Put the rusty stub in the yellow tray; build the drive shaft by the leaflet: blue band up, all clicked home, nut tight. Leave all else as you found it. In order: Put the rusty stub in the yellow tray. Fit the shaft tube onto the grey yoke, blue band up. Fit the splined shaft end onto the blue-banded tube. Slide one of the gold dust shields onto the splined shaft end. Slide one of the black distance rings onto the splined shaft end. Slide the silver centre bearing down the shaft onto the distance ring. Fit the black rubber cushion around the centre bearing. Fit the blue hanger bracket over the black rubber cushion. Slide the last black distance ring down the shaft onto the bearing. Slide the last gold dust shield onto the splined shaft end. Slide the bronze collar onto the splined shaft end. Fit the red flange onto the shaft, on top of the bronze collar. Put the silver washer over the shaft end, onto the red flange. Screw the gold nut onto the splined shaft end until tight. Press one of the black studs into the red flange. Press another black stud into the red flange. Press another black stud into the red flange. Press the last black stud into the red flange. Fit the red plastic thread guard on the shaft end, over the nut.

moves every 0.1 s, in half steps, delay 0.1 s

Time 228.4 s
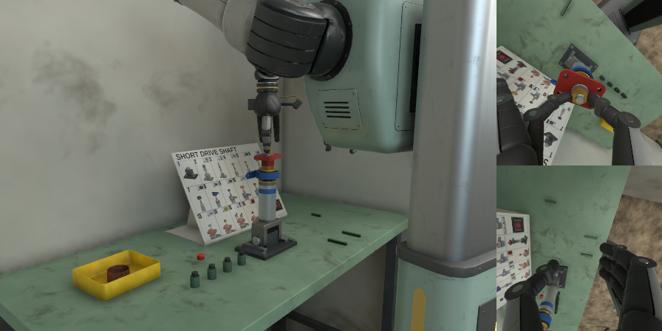C509 R579533564500600500590500457063t500459644i523540646m500540646r477539647e647437547 L516527524501600499489499401021t500520645i523397629m500482646r477398630e468432471

Lt500495498i500503502m500509497r500504503
L500498498500504500500t500491497i500506505m500513495r500506505
L500498498500538498500i500507505m500513495r500506505
L500498496502580498500t500491497i500506505r500506505e512480497
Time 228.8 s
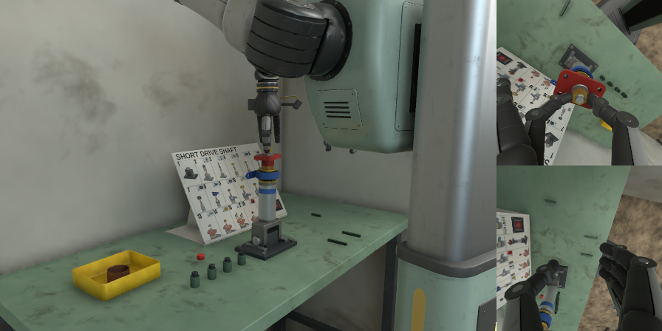C509 R579533564500600500590500457063t500459644i523540646m500540646r477539647e647437547 L517527524501600499484499401017t500519644i523401632m500484646r477402633e468432471

L500498496502602498500i500506505m500512496r500506505
L500498496502610498500i500507504r500507505
L500498496502610498500i500507505r500507504e518476495
L500498496500608498500
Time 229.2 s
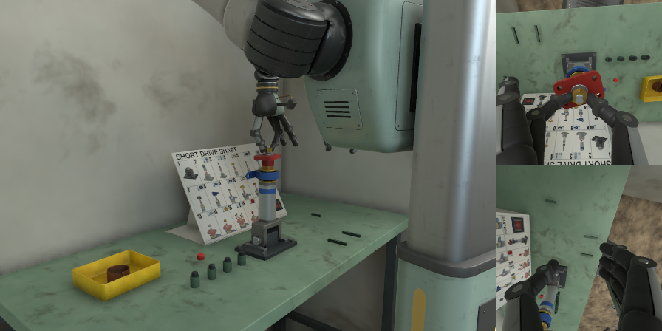C509 R579533564500600500590500457063t500459644i523540646m500540646r477539647e647437547 L517527524501600499420501440017t500519644i523409638m500484646r477409638e470428470

L500498496500612498500i500507504m500513495r500506504
L500498496502608498500i500505503r500507504e520476495
L498498494502610498500
L498498494502610498500i500504502r500503502
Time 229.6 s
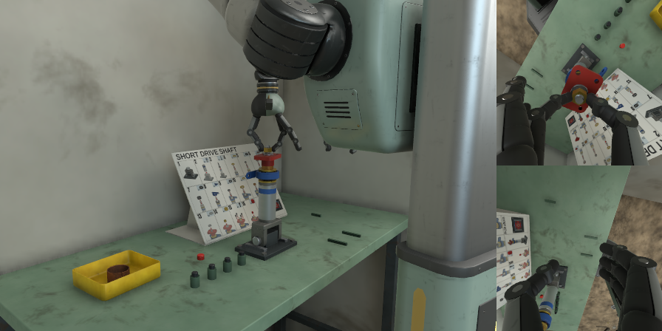C509 R579533564500600500590500457063t500459644i523540646m500540646r477539647e647437547 L517527524501600499402501518017t500518644i523416642m500484646r477416643e475422469

L498498496502608498500i500503501r500502501e524476496
L498498496502610498500
L498498496502610498500i500502501r500501500
L498498496502608498500i500503501r500501500e528478496
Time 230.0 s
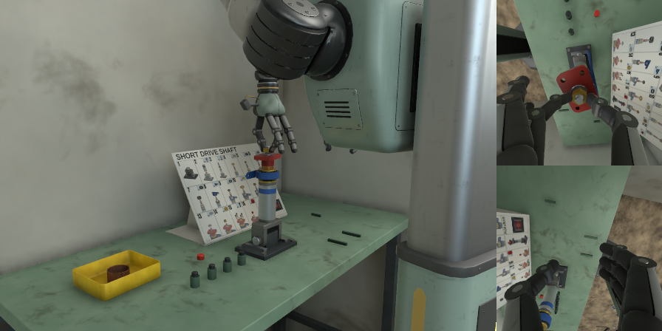C509 R579533564500600500590500457063t500459644i523540646m500540646r477539647e647437547 L517527524501600499448501585017t500518644i523419644m500484646r477419644e480417467

L498500496500608498500
L498498496500608498500i500503501r500502501
L498498496502608498500
L498498496502608498500e512492499
